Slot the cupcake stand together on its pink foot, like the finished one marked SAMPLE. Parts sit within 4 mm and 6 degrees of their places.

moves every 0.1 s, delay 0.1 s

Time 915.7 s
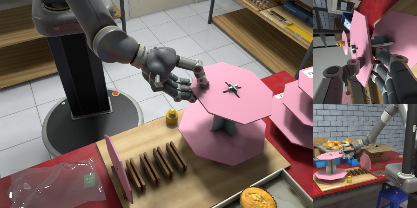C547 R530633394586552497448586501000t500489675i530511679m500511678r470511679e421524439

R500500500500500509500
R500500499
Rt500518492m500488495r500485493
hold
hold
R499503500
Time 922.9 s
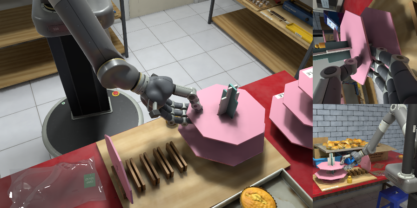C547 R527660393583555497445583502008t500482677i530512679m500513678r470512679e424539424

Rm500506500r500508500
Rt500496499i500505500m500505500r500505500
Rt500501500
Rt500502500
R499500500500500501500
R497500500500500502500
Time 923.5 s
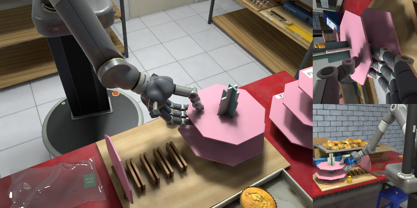C547 R527660393583556497444583502020t500477676i530520678m500520678r470520678e424538425

R494499501500500505500
R490498501500500508500
R489494501500500510500
R489489500499499510500t500501500
R489484500497498510500
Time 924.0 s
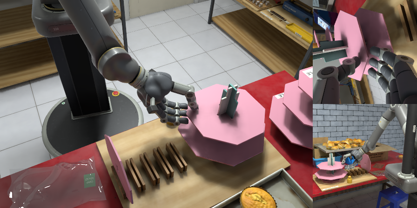C547 R523658394575566497434575502019t500478676i530520678m500520678r470520678e426533430

R491480500495498510500
R492478500492497510500
R492480499490496511500
R492482498489495513500
R492483498489495513500
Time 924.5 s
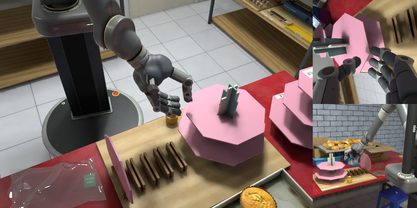C547 R517647393561579490421560488018t500478676i530520678m500520678r470520679e430520447

R491484498489495513500
R488485497489495513500
R484486493489495512500
R477489490490496511500
R469493485491497510500
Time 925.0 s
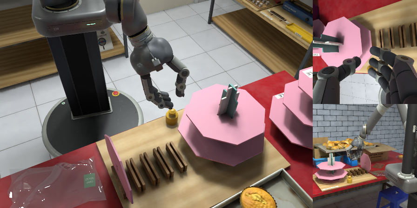C547 R511640391545587479412538471018t500478676i530520678m500520678r470520679e435513464

R462495480492497509500
R457497476493497509500
R455498475493497508500
R456498476493497508500
R456498476493497508500
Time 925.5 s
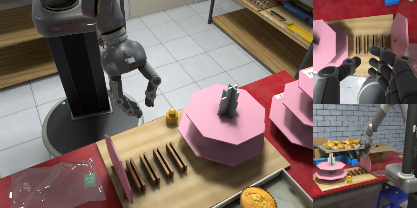C547 R487637378530589467409516461018t500478676i530520678m500520678r470520679e432511468

R458499476493498508500
R462501478494498507500
R472504481495498505500
R482507485497499504500
R491508490
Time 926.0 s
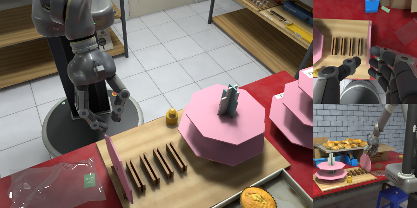C547 R467637366522588458410501456018t500478676i530520678m500520678r470520679e428511466

R498507495499500501500
R501503498
R501501500
hold
hold
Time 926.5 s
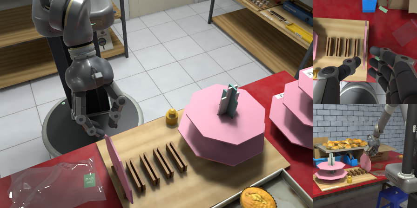C547 R466640364520588457411499455018t500478676i530520678m500520678r470520679e429512463

R500502498500500499500
R501506497
R502511495500500499500
R504515493
R504516492499500499500
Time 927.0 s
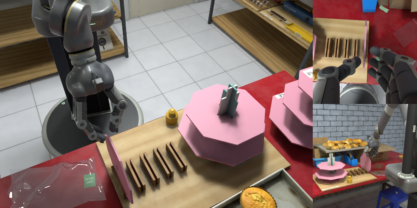C547 R466642363521588457410500455018t500478676i530520678m500520678r470520679e429513460

R504517492
R503516492
R504515493500500500500
R502511495
R502507497
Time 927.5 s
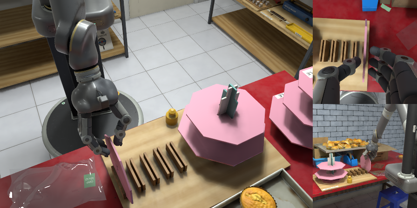C547 R468652358522588457410500456018t500478676i530520678m500520678r470520679e431518451

hold
hold
R500500500t500504500i500496500m500496500r500495500
Rt500505500i500495500m500495500r500494500
Rt500505500i500495500m500495500r500494500
Rt500505500i500495500m500495500r500494500
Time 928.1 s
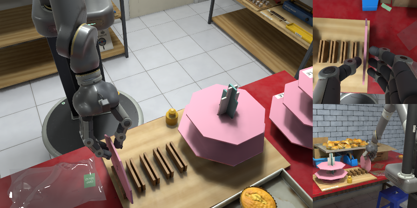C547 R469653357522587457410500456015t500480676i530518678m500518678r470518679e431519449

Rt500505500i500495500m500495500r500494500
Rt500505500i500494500m500495500r500494500
Rt500501500i500494500m500495500r500498499
Rt500501500i500499500m500498500r500497499
Rt500509496i500496498m500497498r500494497
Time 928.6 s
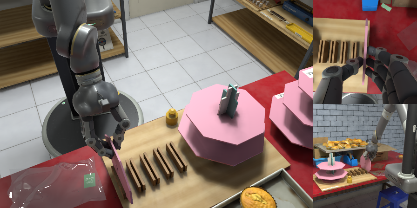C547 R469653357522587457410500456002t500485677i530511679m500511678r470510679e431519449

Rt500517492i500493496m500494497r500490496
Rt500523489i500489495m500490496r500487495
Rt500521489
Rm500491496
Rt500520490
hold
R500499500
R500495500
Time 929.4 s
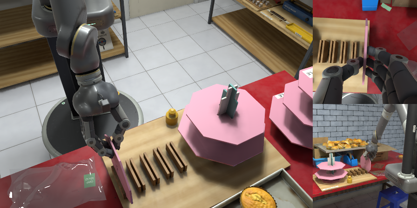C547 R469654357521588457410500456000t500487676i530510678m500510678r470509679e431519449

R500490500
R501482500
R501475500501500499500
R502472502502500496500
R503472502503500494500
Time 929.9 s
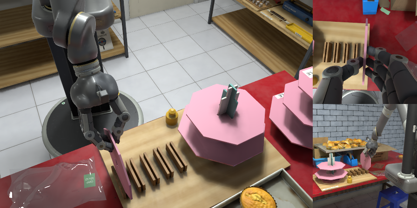C547 R469645357523588457410501455000t500487676i530510678m500510678r470509679e431517454

R506476503505500490500
R509480505507500487500
R510481505508500485500
R511482506508500484500
R512483506508500483500
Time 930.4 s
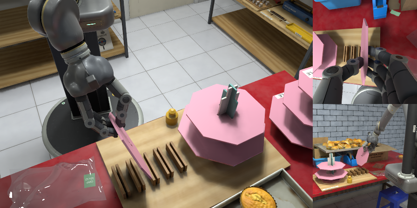C547 R473633360539586466413523457000t500487675i530510678m500510678r470509679e421513457

R512483505509500483500
R511484505509500483500
R511484506508499483500
R511484506508499483500
R511484506509500483500e485505489
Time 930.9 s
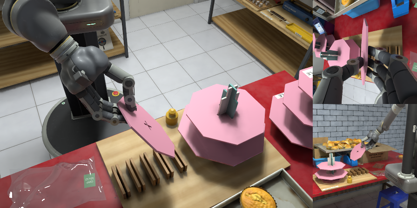C547 R481623364566572480426557464000t500487675i530510678m500510678r470509679e413514454

R511485506509500483500
R511485506508500483500
R512485506508500483500
R514486508508500483500
R518490510508500483500
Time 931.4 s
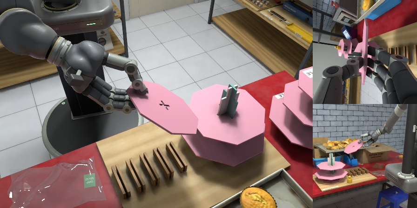C547 R488615367584553488446580474000t500487675i530510678m500510678r470509679e407517449

R524495514509499484500
R532502519509499484500
R538507523508500483500
R541510525508501484500
R542513525507500485500
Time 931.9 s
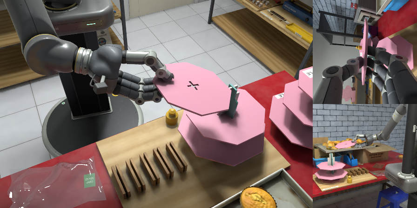C547 R506613377597523496476597490000t500487675i530510678m500510678r470509679e405523440

R542516524506500487500
R541520523505500490500
R537523521504500493500
R533525519502500495500
R525523514501500497500
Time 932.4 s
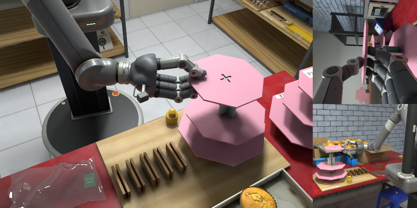C547 R528623389600504497496600500000t500487675i530510678m500510678r470509679e410538424

R517519510501500498500
R508512505
R503507502
hold
hold
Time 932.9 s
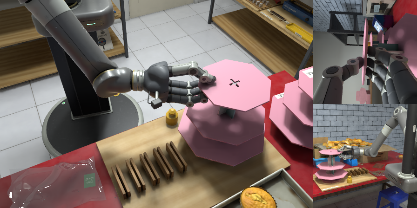C547 R534630393600502497499600501000t500487675i530510678m500510678r470509679e414548417

hold
R500501501
R500503501499500501500i500488495m500490496
R499505501498500501500
R499505501498500502500
R500504500500500505500
